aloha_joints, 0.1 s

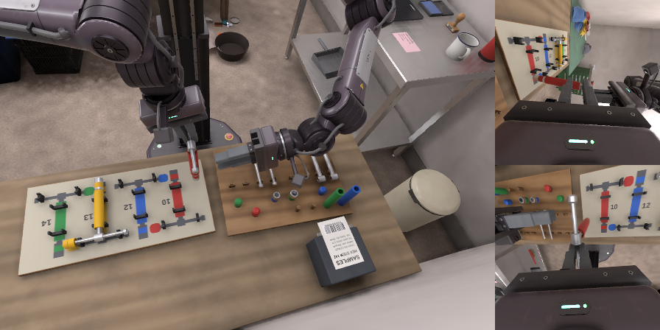R joints 77 34 -83 110 -81 -6 -16, 412 -39 1025, -1 23 -97, -1 -97 -23, 7. L joints 36 44 -55 88 -45 34 117, 472 20 1005, -1 -97 -23, 0 -23 97, 19. Torso joints 840. Base. Camera 754 -50 1522, -44 21 -87, 23 97 11
[0.622, 0.761, -0.967, 1.529, -0.792, 0.598, 2.049, 0.17, 1.352, 0.600, -1.445, 1.923, -1.405, -0.104, -0.278, 0.06, 0.840, 0.000, 0.000, 0.000]

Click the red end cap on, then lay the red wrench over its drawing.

[0.754, 0.764, -1.044, 1.531, -0.906, 0.389, 2.089, 0.28, 1.387, 0.596, -1.486, 1.933, -1.384, -0.104, -0.174, 0.00, 0.841, 0.000, 0.000, 0.000]
